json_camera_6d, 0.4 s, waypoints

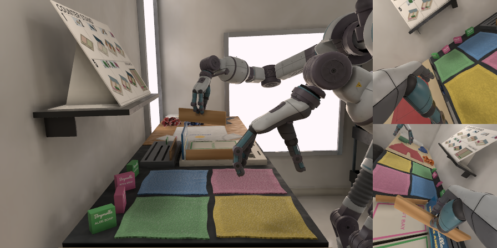R 77 -70 1463, 2 98 18, -57 16 -81, 3, tips 21 46 153, 30 69 155, 5 70 154. L 202 102 716, 4 98 18, 100 -3 -7, 119, tips 21 14 152, 30 -130 154, 6 -130 154. Base. Camera 434, -4 -98 -18
{"right": {"position": [0.077, -0.070, 1.463], "rotation": [0.822, 0.092, -0.562, -0.569, 0.160, -0.807], "gripper": 0.003, "thumb": [0.021, 0.046, 0.153], "index": [0.030, 0.069, 0.155], "middle": [0.005, 0.070, 0.154]}, "left": {"position": [0.202, 0.102, 0.716], "rotation": [0.064, -0.179, 0.982, 0.997, -0.032, -0.071], "gripper": 0.119, "thumb": [0.021, 0.014, 0.152], "index": [0.030, -0.130, 0.154], "middle": [0.006, -0.130, 0.154]}, "base": [0.000, 0.000, 0.000]}

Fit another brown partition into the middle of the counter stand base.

{"right": {"position": [0.140, -0.064, 1.472], "rotation": [0.982, 0.002, -0.191, -0.188, 0.181, -0.965], "gripper": 0.000, "thumb": [0.024, 0.075, 0.141], "index": [0.029, 0.048, 0.146], "middle": [0.006, 0.061, 0.150]}, "left": {"position": [0.202, 0.102, 0.716], "rotation": [0.064, -0.178, 0.982, 0.997, -0.033, -0.071], "gripper": 0.119, "thumb": [0.021, 0.014, 0.152], "index": [0.030, -0.130, 0.154], "middle": [0.006, -0.130, 0.154]}, "base": [0.000, 0.000, 0.000]}
